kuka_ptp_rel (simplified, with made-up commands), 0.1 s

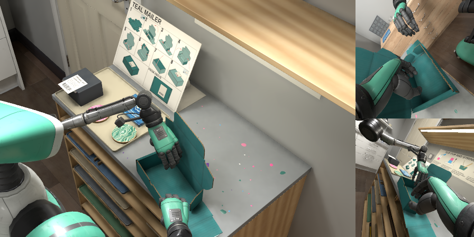R joints 2 69 -25 128 107 -19 -47, 387 -105 926, 22 51 -83, 50 67 55, 16, tips 15 31 124, 21 62 126, 4 62 126, -12 64 122, -28 65 109. L joints 51 23 -39 80 76 -86 -69, 523 59 908, 13 -3 -99, 21 98 0, 37, tips 15 -21 124, 21 -72 125, 4 -73 125, -13 -73 121, -27 -75 109. Torso joints 284. Base. Camera -104 -717 2083, 47 53 -70, 75 -66 1

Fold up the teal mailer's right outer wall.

R: PTP_REL {A1 -6.11, A2 -5.50, A3 6.39, A4 -2.88, A5 6.67, A6 -6.40, A7 -10.03}
R: GRIP(16.5)
L: PTP_REL {A1 -0.57, A2 -1.08, A3 -0.76, A4 -3.19, A5 -0.20, A6 0.85, A7 -1.67}
L: GRIP(37.0)
SET_torso({t1 1.7})
